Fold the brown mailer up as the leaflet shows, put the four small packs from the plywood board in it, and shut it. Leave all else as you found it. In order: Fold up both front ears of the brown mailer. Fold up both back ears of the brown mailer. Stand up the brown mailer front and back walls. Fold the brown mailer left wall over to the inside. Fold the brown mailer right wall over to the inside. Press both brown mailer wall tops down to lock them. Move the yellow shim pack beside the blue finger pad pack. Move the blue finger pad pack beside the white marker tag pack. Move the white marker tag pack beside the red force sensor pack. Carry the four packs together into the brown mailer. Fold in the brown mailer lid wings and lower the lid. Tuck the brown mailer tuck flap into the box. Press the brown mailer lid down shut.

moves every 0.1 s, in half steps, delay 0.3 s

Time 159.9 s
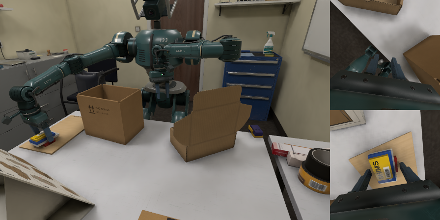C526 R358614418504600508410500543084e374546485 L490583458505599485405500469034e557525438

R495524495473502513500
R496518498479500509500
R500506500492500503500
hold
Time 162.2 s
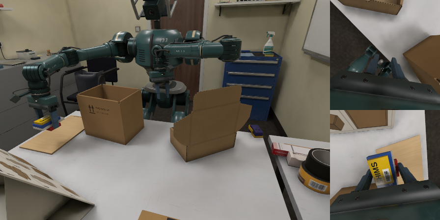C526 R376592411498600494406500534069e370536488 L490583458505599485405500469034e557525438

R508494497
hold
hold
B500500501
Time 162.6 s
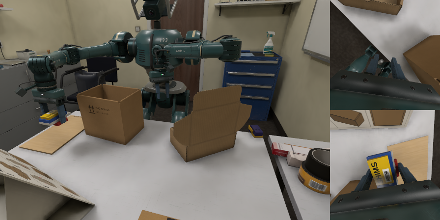C526 R384587408499600494404501529069e372534485 L490583458505599485405500469034e557525438

B500502508
B500505522
B499508539
R504498500500500502500 B499510552
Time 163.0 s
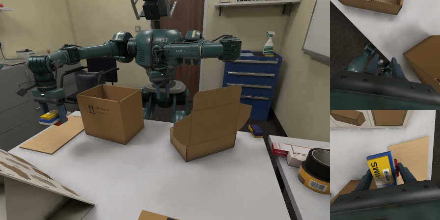C526 R384587408499600494404501529069e373534485 L490583458505599485405500469034e557525438

B499512562
B499514569
R500500500 B499514573
B499514571
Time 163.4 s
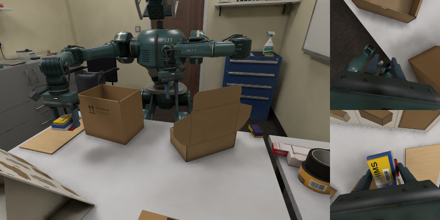C526 R405587396499600494401500517069e382534474 L503583459507599486410500457034e570525445

B499513564
B499511554
B499508543
B499505528
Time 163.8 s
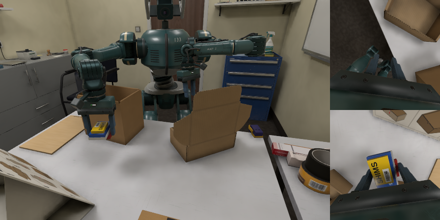C526 R442587382500600494400500496069e404534453 L526583464509599488420500439034e593525464

B500502512
hold
hold
hold
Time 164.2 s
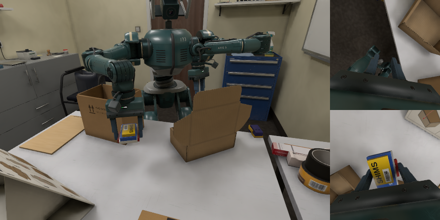C526 R463587377501600494401500485069e419534443 L537583469511599489428500431034e606525479

hold
R529502525500494500500 L524498485502490514496
R556504550500486500500 L547496468505482526500
R572504562500482500500 L562494462506478532500
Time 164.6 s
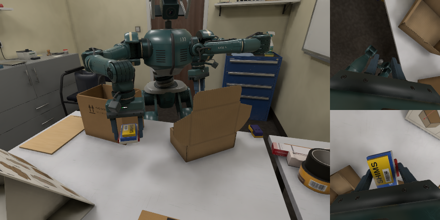C526 R463587377501600494401500485069e419534442 L537583468511599489428500431034e606525479

R570506560500484500500 L560494463506478534500
R569508558500484500500 L558496463506476534500
R573506556502482500500 L558496463506476532500
R578504549502482500500 L558496463506478532500
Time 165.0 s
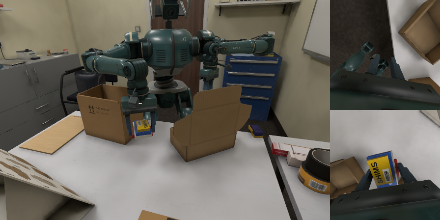C526 R476588389501600494403500474069e419535442 L548582461491599493440489421030e621530496

R584506542500484500500 L558494461506478532500
R585508534500490500500 L558496461506476532500
R586508530 L556496461506476532500
R588506528 L555496457506476532500
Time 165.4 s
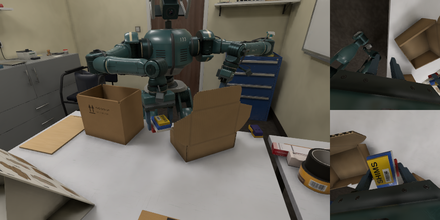C526 R490589398502600495407500464069e424536441 L558581454471596495455482413030e627533508

R588506528 L551496454506478532500
R586510526 L542500449506478532500
R585516524 L538500443506476532500
R573534520 L533500442506476532500
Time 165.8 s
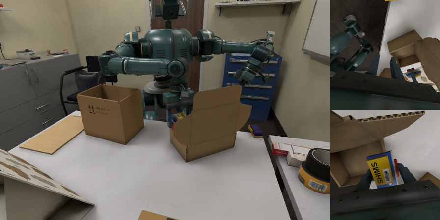C526 R508591404502600495408500461069e437537439 L569580445451587493475478406030e630535516

R556554513 L531500440506478532500e491512475
R532576502 L529502438506478532500e489514471
R513584494 L529502438506476532500e488516469
R502578496 L529502440506476532500
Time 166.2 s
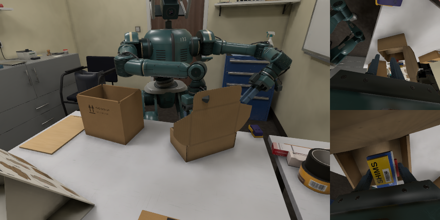C526 R525597409502600495408500461069e453539440 L577579433433573487497480402030e629539515

R500560498 L527500438506478530500
R500542500 L521500437506478532500
R498530500 L517502438506476532500
R500522500 L506502449506476532500e479540476
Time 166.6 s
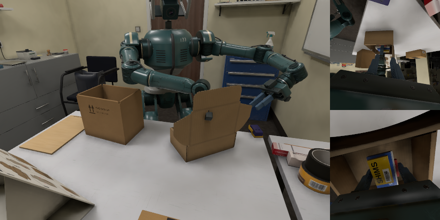C526 R528613409502600495408500461069e458547442 L583579420420556478517486402030e627542508

R500520500 L498502464506478530500e483546490
R500512500 L496502480504486518500e490532499
L499500492501494506500
hold
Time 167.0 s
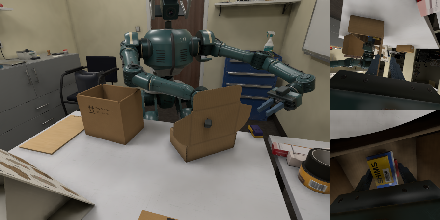C526 R528619409502600495408500461070e459551443 L586579408414538467535497406030e622549501

L500502500
L494502497
L462502482504500502500e488512485
L432500472506500503526e481516476
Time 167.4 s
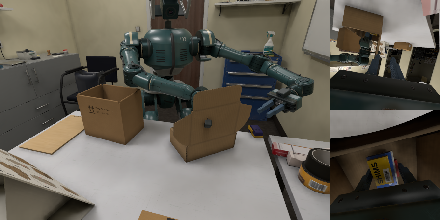C526 R528619409502600494408500461069e459551443 L585579407413534463539500408030e621553501

L434500484
L459500507502500502500
L474500517
L474498517
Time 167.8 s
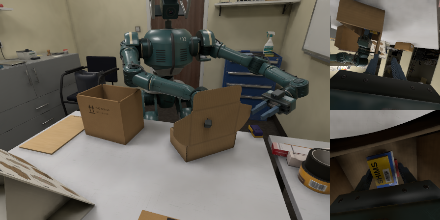C526 R528619409502600494408500461069e459551443 L576579403413534464539503408041e618555498

L470498516500500500500
L465500514
L452500506
L443498495
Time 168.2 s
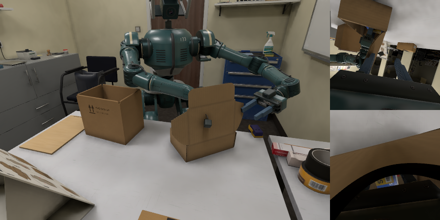C526 R528619409502600494408500461069e459551443 L570579407413534464539503408056e620556501

L444498485
L453500475
L460502471
L468502468500500500463
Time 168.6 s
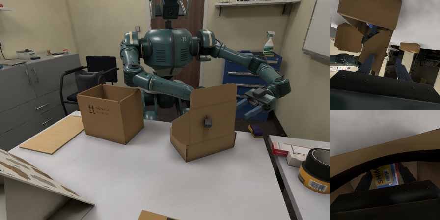C526 R528619409502600494408500461069e459551443 L561579407413534464539503408056e620556502

L471502475
L472500485
L481500494
hold
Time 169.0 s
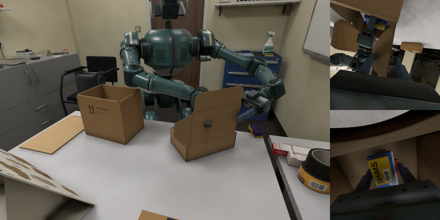C526 R528619409502600494408500461069e459551443 L553579402413534465538504408057e616557496

hold
L502502498500498500461
hold
hold
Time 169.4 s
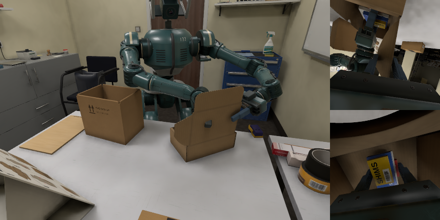C526 R528619409502600494408500461069e459551443 L550579401413534465539503408035e614558494

hold
hold
hold
hold
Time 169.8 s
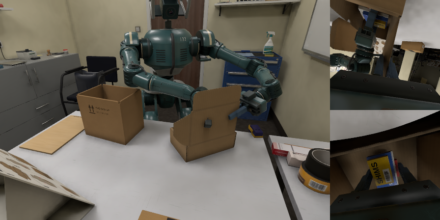C526 R528619409502600494408500461069e459551443 L550579401413534465539503408009e615558494

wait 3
L502504496
hold
hold
R498508502502500500517
R498500502
R500476500
R502446498
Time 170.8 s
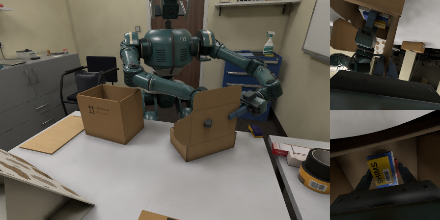C526 R528619409502600494408500461069e459551443 L550579401413534465538503408009e614558494

R500420500
R496404498500500498460
R477402495501502488460
R454414489501502478460
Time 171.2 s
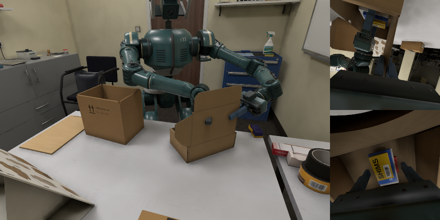C526 R528614409503600495408500461086e458548442 L550579401413534464539503408009e614558494

R442422483503502473460
R443424477505502471460
R448426470505502471460
R450430466503502471460 L498504500500500498500
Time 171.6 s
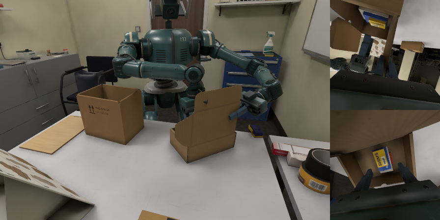C526 R523595408511599495408508462067e448540439 L550579401413534464539503408008e614558494

R458442471503502477460 L497504506491500495500
R467456476502502482500 L494504515483500492500
R476464481502502486500 L492504519479500490500e517500524
R475464477502502486500 L492506519476500489500e517498526
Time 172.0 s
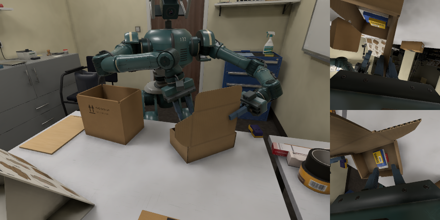C526 R512579402531595497411528464031e429537440 L550579401413534464539503408008e614558494

R475458459502502480500 L491508523472500487500
R478458436501502474500 L491508523468500486500
R495482422503502471500 L494508517478500488500
R513512420503502473500 L497504508491502495500
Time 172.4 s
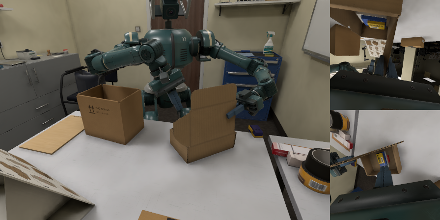C526 R505570397543590498415539465000e423536441 L548579404415534459539487409008e618558498

R515552444502502484500
R509574477
R503556496
R502524500
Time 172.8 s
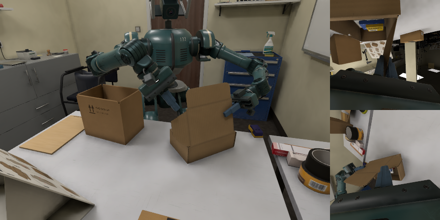C526 R504566382559581498424556467000e426538441 L547580407418533453538471412008e620559503

hold
hold
R489512524500496500500 L500504500500500500500
R480522549500490500500
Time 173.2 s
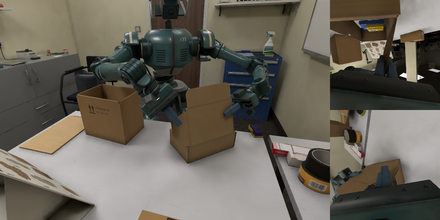C526 R505576379561579498425558468000e428543441 L547580407418533454538471412008e620559503

R479526561
R491522561
R509518561 L502502498
R521516556
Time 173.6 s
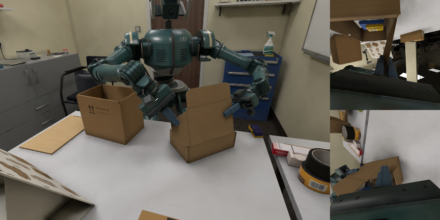C526 R503578384561579500426557465000e423545442 L547580407418532454538471412008e620559503

R518510534
R508506515
hold
hold
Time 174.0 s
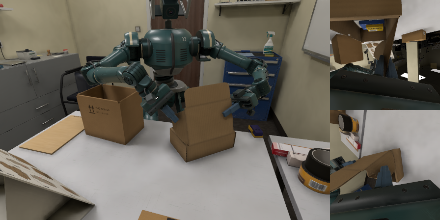C526 R504582396562579500426558465000e414549446 L547580408417533455536471411009e619559503

hold
R502500500e498480496 L502502496
Re491458495
Re491452495
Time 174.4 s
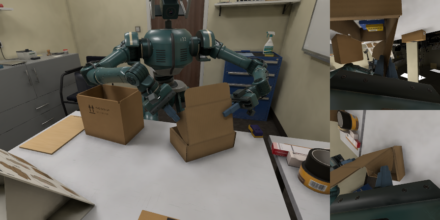C526 R504582398561579501426558465000e414549446 L547580408417533455536471411009e619559503

R502500500e494454497
Re498456496
Re498454498
Re500452496
